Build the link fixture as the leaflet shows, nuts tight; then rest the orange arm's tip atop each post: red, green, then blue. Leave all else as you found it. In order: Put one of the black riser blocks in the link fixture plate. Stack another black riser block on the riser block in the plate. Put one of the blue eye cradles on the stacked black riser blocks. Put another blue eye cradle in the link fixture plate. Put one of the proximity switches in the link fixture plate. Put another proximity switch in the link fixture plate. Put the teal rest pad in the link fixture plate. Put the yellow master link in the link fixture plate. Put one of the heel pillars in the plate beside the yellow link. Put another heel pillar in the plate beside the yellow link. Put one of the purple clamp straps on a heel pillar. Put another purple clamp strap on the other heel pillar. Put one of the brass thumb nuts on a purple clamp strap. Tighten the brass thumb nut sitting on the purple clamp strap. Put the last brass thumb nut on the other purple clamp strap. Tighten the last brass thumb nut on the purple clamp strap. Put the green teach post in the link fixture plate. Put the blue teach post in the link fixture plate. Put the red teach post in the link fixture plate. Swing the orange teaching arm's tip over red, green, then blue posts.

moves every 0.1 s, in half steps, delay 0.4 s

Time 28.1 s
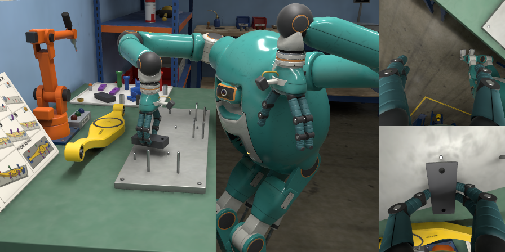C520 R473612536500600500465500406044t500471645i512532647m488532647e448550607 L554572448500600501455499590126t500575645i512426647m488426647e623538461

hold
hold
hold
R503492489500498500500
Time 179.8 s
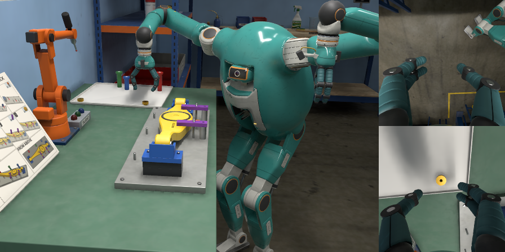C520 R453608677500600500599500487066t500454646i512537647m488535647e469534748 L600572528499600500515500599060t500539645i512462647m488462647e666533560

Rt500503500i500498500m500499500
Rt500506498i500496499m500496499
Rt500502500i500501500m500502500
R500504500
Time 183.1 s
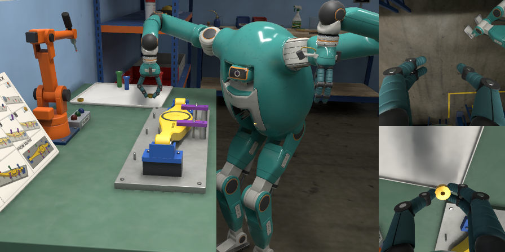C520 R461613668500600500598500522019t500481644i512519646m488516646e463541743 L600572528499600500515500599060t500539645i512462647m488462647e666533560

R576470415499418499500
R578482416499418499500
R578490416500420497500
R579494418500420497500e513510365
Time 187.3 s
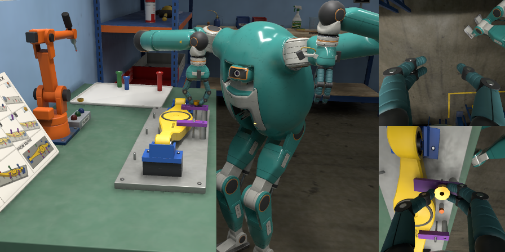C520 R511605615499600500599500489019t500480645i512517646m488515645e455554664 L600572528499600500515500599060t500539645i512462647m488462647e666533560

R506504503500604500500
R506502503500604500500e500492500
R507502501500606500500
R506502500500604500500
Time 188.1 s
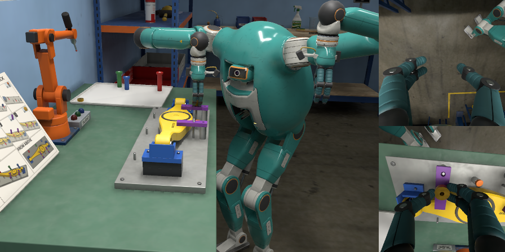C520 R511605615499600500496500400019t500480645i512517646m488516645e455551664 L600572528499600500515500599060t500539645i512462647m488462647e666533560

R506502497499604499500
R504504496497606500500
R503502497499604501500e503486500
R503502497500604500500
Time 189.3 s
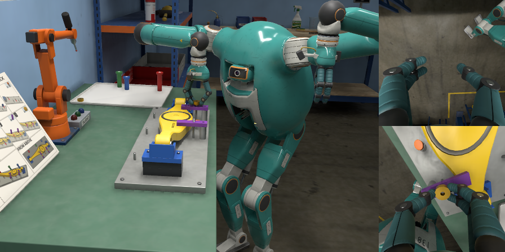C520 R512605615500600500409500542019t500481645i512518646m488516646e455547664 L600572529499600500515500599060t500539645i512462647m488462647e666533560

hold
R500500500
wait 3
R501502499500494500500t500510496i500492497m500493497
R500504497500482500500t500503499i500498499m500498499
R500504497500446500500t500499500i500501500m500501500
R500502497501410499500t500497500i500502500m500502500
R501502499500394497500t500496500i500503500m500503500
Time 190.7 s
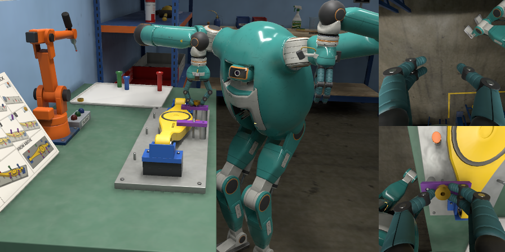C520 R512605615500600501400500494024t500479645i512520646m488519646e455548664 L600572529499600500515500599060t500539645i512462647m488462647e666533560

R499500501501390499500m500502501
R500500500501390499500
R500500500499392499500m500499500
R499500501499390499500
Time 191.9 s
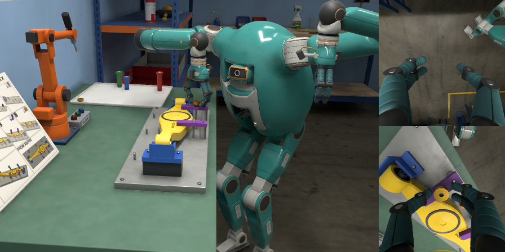C520 R512605615500600500584500446037t500472645i512526646m488527647e455553664 L600572528499600500515500599060t500539645i512462647m488462647e666532560

R500500500500390500500
R500498500500390500500e499498499
R500498500500390500500
R500500500499392499500
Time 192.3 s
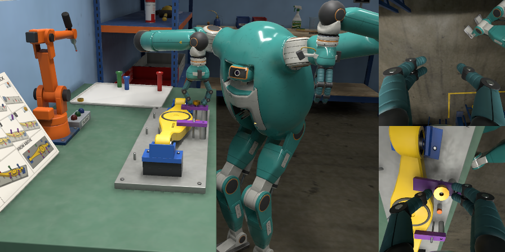C520 R511605615500600500597500526037t500472645i512526646m488527647e455555664 L600572528499600500515500599060t500539645i512462647m488462647e666532560

R500500500500390497500
R500500500501392499500
R501500499500390500500e503500497
R501500499499390499500
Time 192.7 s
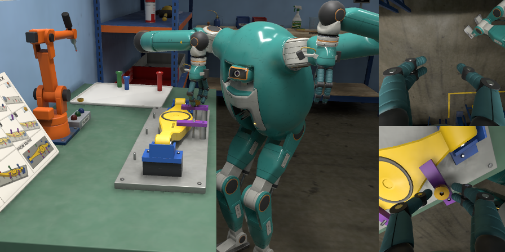C520 R511605615500600500545500589037t500472645i512526646m488527647e455556663 L600572528499600500515500599060t500539645i512462647m488462647e666533560

R501500499499398499500
R500500500500438500500
R500500500500478500500
R500500500500496500500
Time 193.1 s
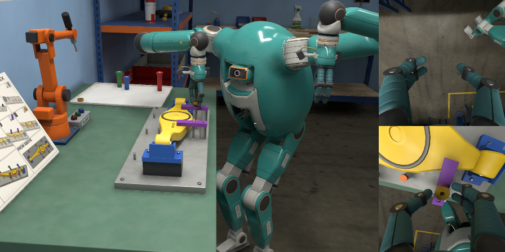C520 R512605615500600500465500594037t500472645i512526646m488527647e455557663 L600572528499600500515500599060t500539645i512462647m488462647e666533560

hold
R500500500500502500500t500504500i500496500m500496500
R500500500500506500500t500512500i500488500m500488500
R500500500500518500500m500488500
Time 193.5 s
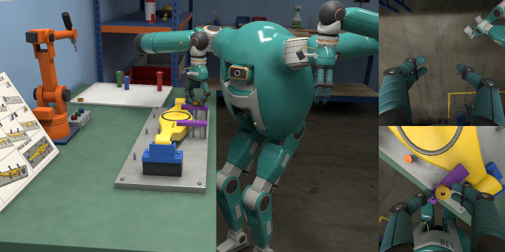C520 R512605615500600500431500573037t500472645i512526646m488527647e455558663 L600572528499600500515500599060t500539645i512462647m488462647e666532560

R500500500500554500500i500492500m500492500
R500500500501590501500t500502498i500498498m500499498
R500502500501606501500t500509496i500493497m500495497
R500502500499608501500t500513494i500490496m500492496e497490503
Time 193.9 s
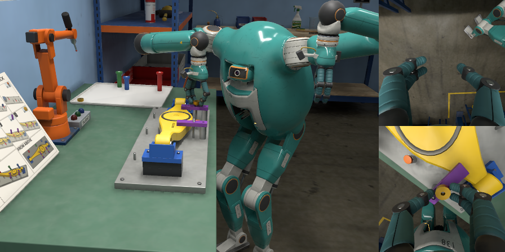C520 R512605615500600500435500576025t500479645i512521647m488520647e455558663 L600572528499600500515500599060t500539645i512462647m488462647e666532560

R499500501499610501500t500509496i500493497m500495498
R500498503500610500500t500512496i500491497m500493498
R500498503501608501500t500513495i500490497m500492498
R500500503501610501500t500515495i500489497m500492498
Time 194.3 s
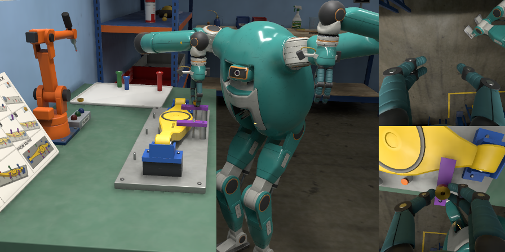C520 R512605615500600500496500600021t500481645i512519646m488518646e455557663 L600572528499600500515500599060t500539645i512462647m488462647e666532560

R500500503500610500500t500516494m500492498
R501498504500610500500e500490503
R503500503501610501500i500489496m500492497
R503500503501608501500
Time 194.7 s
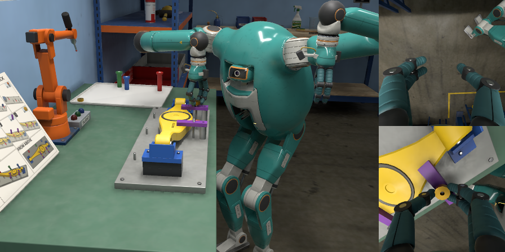C520 R511605615500600500571500571020t500480645i512518646m488517646e455556663 L600572528499600500515500599060t500539645i512462647m488462647e666533560

R504500504500610500500
R504500504500610500500
R506500503500610500500e500488500
R506500503500608500500
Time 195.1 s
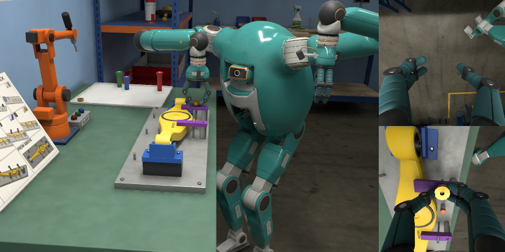C520 R511605615500600500600500495020t500480645i512518646m488516646e455554664 L600572528499600500515500599060t500539645i512462647m488462647e666532560

R506498503500610500500
R507498501500608500500
R506500500500608500500
R507500498500608500500
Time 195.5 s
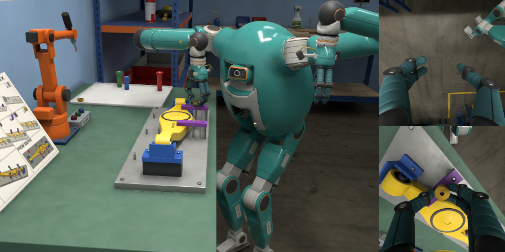C520 R511605615500600500563500422020t500480645i512518646m488516646e455553664 L600572528499600500515500599060t500539645i512462647m488462647e666533560

R507500498500608500500
R506500497500608500500e503486497
R506498497500610500500
R504498496499610501500
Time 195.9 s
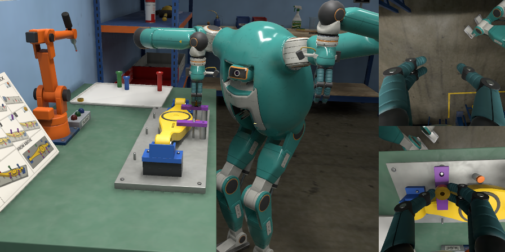C520 R511605615500600500485500401020t500481645i512518646m488517646e455552664 L600572528499600500515500599060t500539645i512462647m488462647e666533560

R504500496499610501500
R501500496500610500500
R501500496500610500500
R501500496499600501500
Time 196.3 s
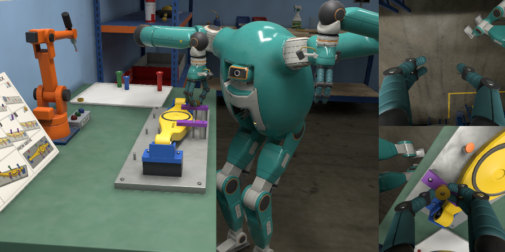C520 R511605615500600500417500445020t500481645i512519646m488517646e455549664 L600572529499600500515500599060t500539645i512462647m488462647e666533560

R500498497499564501500
R500498497500522500500
Rt500513495i500489497m500493498
Rt500511496i500490497m500494499
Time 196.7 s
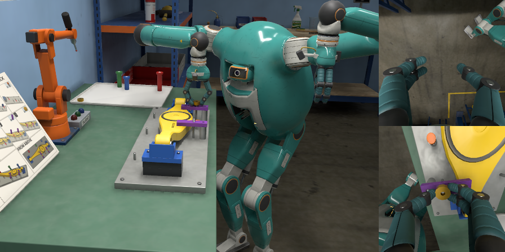C520 R512605615500600500403500524020t500481645i512519646m488517646e455548664 L600572528499600500515500599060t500539645i512462647m488462647e666533560

Rt500509497i500492498m500495499
R500500497500494500500t500503499i500497499m500498499
R499500499500482500500t500499500i500501500m500500499
R499500499499446499500t500498500i500502500m500502500e500496503
R501500499499410499500t500497500i500503500m500503500
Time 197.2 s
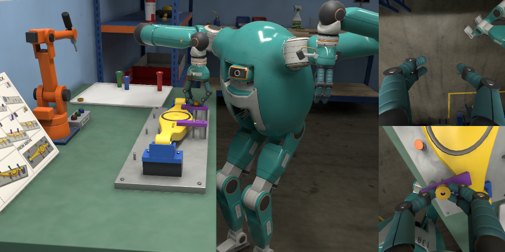C520 R512605615500600500409500541020t500481645i512519646m488518646e455548664 L600572528499600500515500599060t500539645i512462647m488462647e666533560

R500500500501392499500t500496500i500504500m500504500
R500500500501390499500t500494500i500504500m500506500
R501500501500390497500i500503500
R501500501499388499500i500502500
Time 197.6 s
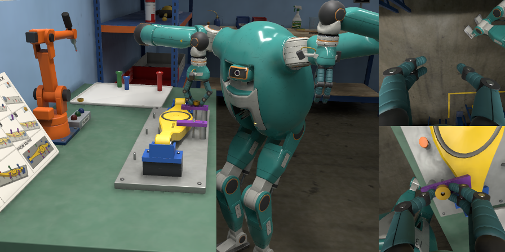C520 R512605615500600500403500523024t500480645i512521647m488519646e455548664 L600572528499600500515500599060t500539645i512462647m488462647e666532560

R500500500500390500500
R500500500500392500500t500499500
R499502501501392499500e499502501
R499502501501392499500
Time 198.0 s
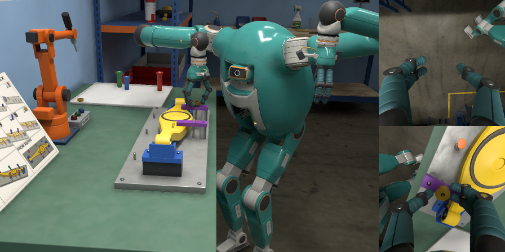C520 R512605615500600500417500444034t500474645i512525647m488525646e455550664 L600572528499600500515500599060t500539645i512462647m488462647e666532560

R500500500499392499500
R500500500499392499500
R499500501500390500500
R500500500501388499500
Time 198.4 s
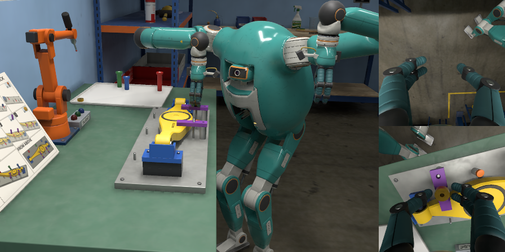C520 R512605615500600500486500401037t500473645i512526647m488526646e455551664 L600572528499600500515500599060t500539645i512462647m488462647e666532560

R500500500501390499500
R499500499500390500500e500500500
R499500499499392499500
R500500500499392499500
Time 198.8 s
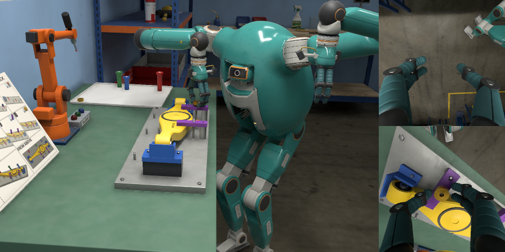C520 R512605615500600500563500423037t500472645i512526647m488526646e455553664 L600572528499600500515500599060t500539645i512462647m488462647e666532560

R500500500500390500500
R500500500500390500500
R500500500501390499500
R500500500501390499500
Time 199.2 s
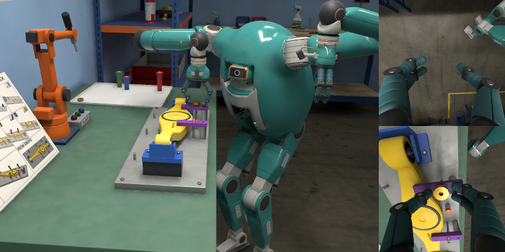C520 R512605615500600500600500495037t500472645i512526647m488526646e455554664 L600572528499600500515500599060t500539645i512462647m488462647e666532560

R499500499500392500500
R501500499499390499500
R501500499500390497500e499498499
R500500500500390500500
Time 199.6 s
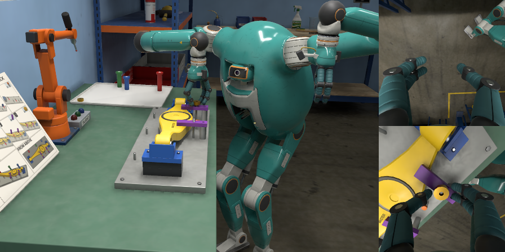C520 R511605615500600500570500571037t500472645i512526647m488526646e455556664 L600572528499600500515500599060t500539645i512462647m488462647e666532560

R500500500500390500500
R501498499499396499500
R501500499501438499500
R500500500500478500500
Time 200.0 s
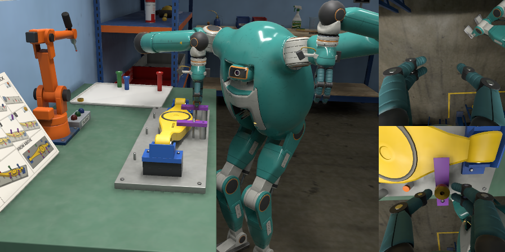C520 R512605615500600500495500600037t500472645i512526647m488526646e455557663 L600572528499600500515500599060t500539645i512462647m488462647e666533560

hold
hold
R500500500500508500500t500504500i500495500m500496500
R500500500500520500500t500512500i500488500m500488500
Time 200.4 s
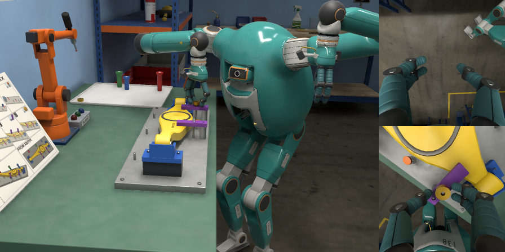C520 R512605615500600500433500574037t500472645i512526647m488526646e455558663 L600572528499600500515500599060t500539645i512462647m488462647e666533560

R500500500500554500500i500488500
R500500500500590500500i500496500m500492500
R500500500501606501500t500502498i500497498m500500499
R501502501501608501500t500508496i500493496m500496497e500490500
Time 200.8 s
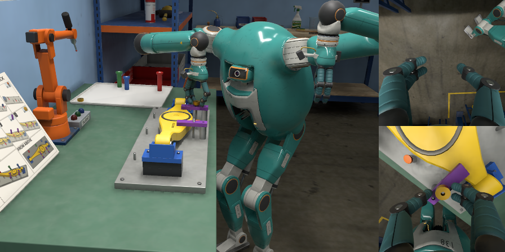C520 R512605615500600500433500574036t500473645i512525647m488526646e455558663 L600572528499600500515500599060t500539645i512462647m488462647e666533560

R501502501500610500500t500511494i500490495m500493496
R501500501499610501500t500509496i500492497m500494498
R501498501501610501500t500511496i500492497
R501498501501608501500t500512495i500491497m500494498
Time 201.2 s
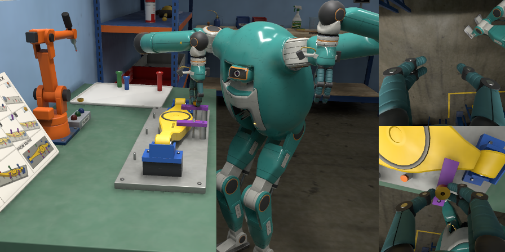C520 R511605615500600500485500599022t500480646i512519647m488519647e455557663 L600572528499600500515500599060t500539645i512462647m488462647e666533560

R501500501499608501500t500514495m500493498
R503498503499608501500t500515495i500489497m500492498
R503498503500610500500e501488501
R504500501500608500500
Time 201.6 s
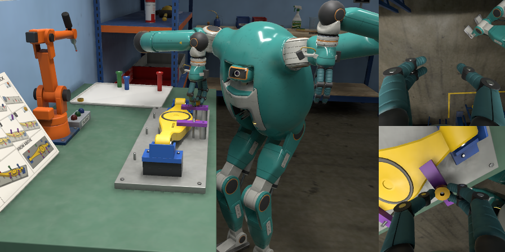C520 R511605615500600500564500577020t500480645i512518646m488517646e455556663 L600572528499600500515500599060t500539645i512462647m488462647e666533560

R504500501500610500500
R504500501500610500500
R504500501500610500500
R504500501500608500500
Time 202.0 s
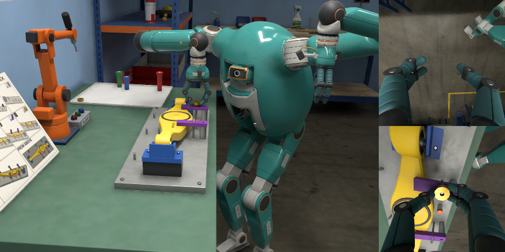C520 R511605615500600500600500506020t500480645i512517646m488516646e455555664 L600572528499600500515500599060t500539645i512462647m488462647e666533560

R504500501500608500500e501488499
R504500501500608500500
R506500500500608500500
R504500499500610500500
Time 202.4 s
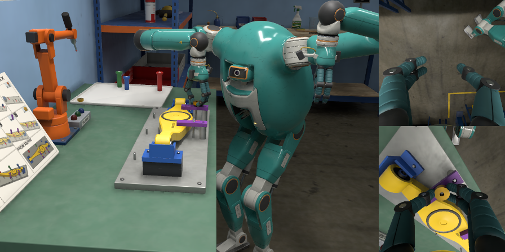C520 R511605615500600500570500429019t500480645i512517646m488516646e455554664 L600572528499600500515500599060t500539645i512462647m488462647e666532560

R504500499500610500500
R504500499500610500500
R504500499501610501500e501488496
R503500497501610501500
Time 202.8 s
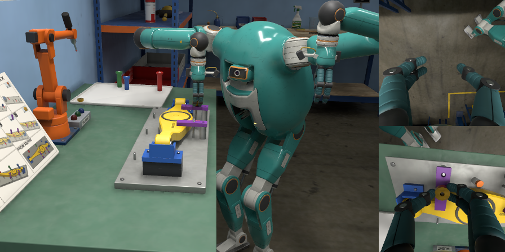C520 R511605615500600500496500400019t500481645i512517646m488517646e455552664 L600572528499600500515500599060t500539645i512462647m488462647e666533560

R503500497499608501500
R501500499499610501500
R500500497500610500500t500514494m500491496
R500500497500602500500
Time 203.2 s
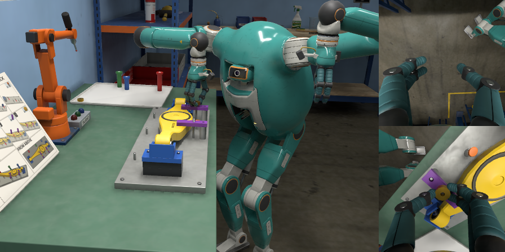C520 R512606615500600500423500436019t500481645i512518646m488517646e455550664 L600572528499600500515500599060t500539645i512462647m488462647e666533560

R501500499499562501500
R500500500500524500500t500509496i500492497m500494498
hold
R500500500500500500500
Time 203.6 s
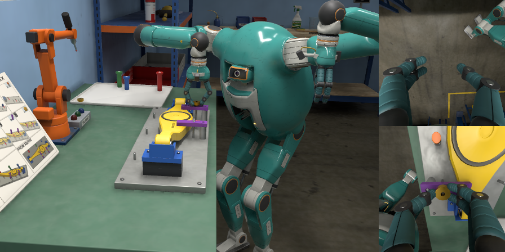C520 R512606615500600500401500514019t500482645i512518647m488518646e455549664 L600572528499600500515500599060t500539645i512462647m488462647e666533560

Rt500507498i500494498m500496499
R500498500500494500500t500502500i500498500m500499500
R500500500500482500500t500499500i500501500m500501500
R501500499500446500500t500498500i500502500m500502500e500498500
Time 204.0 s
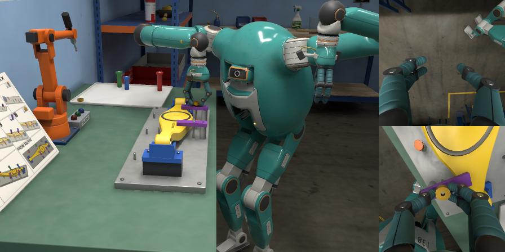C520 R512606615500600500409500541020t500481645i512518646m488518646e455549664 L600572528499600500515500599060t500539645i512462647m488462647e666533560

R501500499500410497500t500497500i500503500m500503500
R500500500500394497500t500496500i500504500m500504500
R500500500500390500500t500495500i500506500m500506500
R501500501500390500500t500495500m500505500
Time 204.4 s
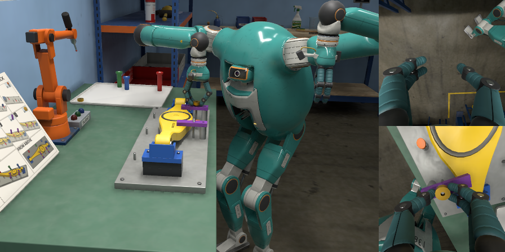C520 R512606615500600500405500530022t500480645i512520647m488519646e455549664 L600572528499600500515500599060t500539645i512462647m488462647e666533560

R501500501501392499500i500503500e500500500
R500500500500392497500
R500500500499390499500
R499502501500392500500
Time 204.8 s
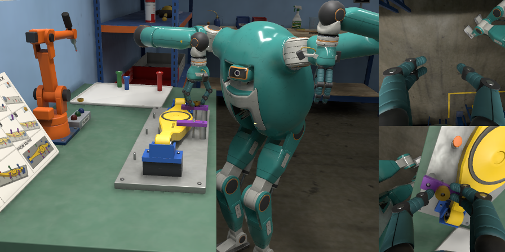C520 R512605615500600500412500452032t500475645i512525647m488524646e455550664 L600572528499600500515500599060t500539645i512462647m488462647e666533560

R499500501500392500500
R500500500501390499500
R500500500501392499500
R500500500499390499500
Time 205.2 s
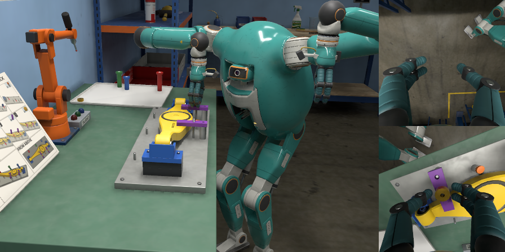C520 R512606615500600500476500403037t500473645i512526647m488527646e455551664 L600572528499600500515500599060t500539645i512462647m488462647e666532560

R497500500499390499500
R497500500500390500500e500500500
R500500500501392499500
R500500500501390499500
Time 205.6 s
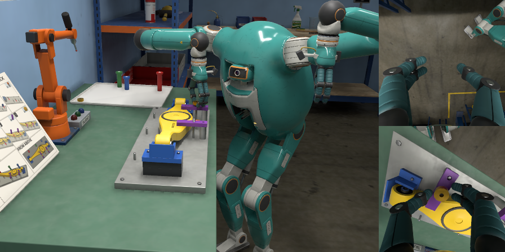C520 R512605615500600500555500417037t500473645i512526647m488527646e455553664 L600572528499600500515500599060t500539645i512462647m488462647e666532560

R500500500500390500500
R499500499499392499500
R500500500500390497500
R500500500500390500500e501498499
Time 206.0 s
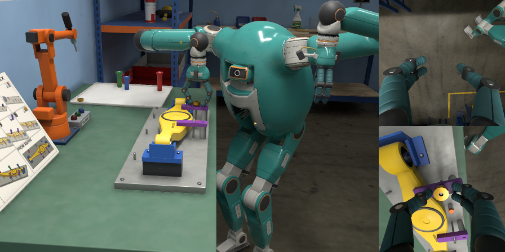C520 R512605615500600500599500486037t500473645i512526647m488527646e455554664 L600572528499600500515500599060t500539645i512462647m488462647e666532560

R501500499500392500500
R501500499500392500500
R500500500501390499500
R500500500500390497500
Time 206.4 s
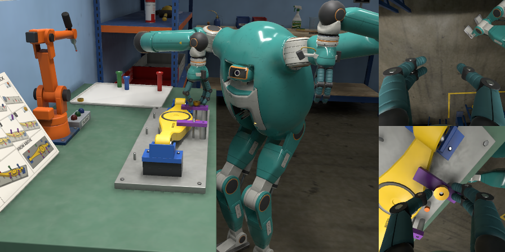C520 R511606615500600500577500564037t500473645i512526647m488527646e455556664 L600572528499600500515500599060t500539645i512462647m488462647e666532560

R501500499499390499500
R500500500499392499500
R500500500500398500500
R500500500500438500500
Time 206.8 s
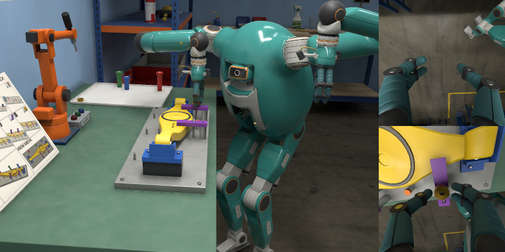C520 R512605615500600501505499600037t500473645i512526647m488527646e455556663 L600572528499600500515500599060t500539645i512462647m488462647e666532560

R500500500500478500500
hold
hold
R500500500500506500500t500504500i500495500m500496500
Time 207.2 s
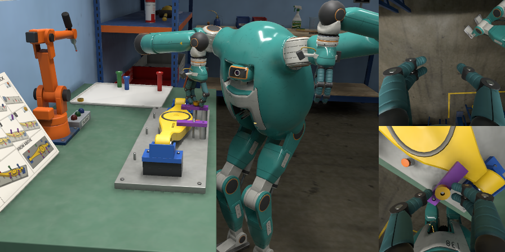C520 R512605615500600500435500576037t500473645i512526647m488527646e455558663 L600572528499600500515500599060t500539645i512462647m488462647e666532560

R500500500500518500500t500511500i500488500m500489500
R500500500500554500500t500511500i500488500m500489500e499490501
R500500500500590500500t500510500i500493500m500489500
R500500500500606500500t500503498i500497498m500500499
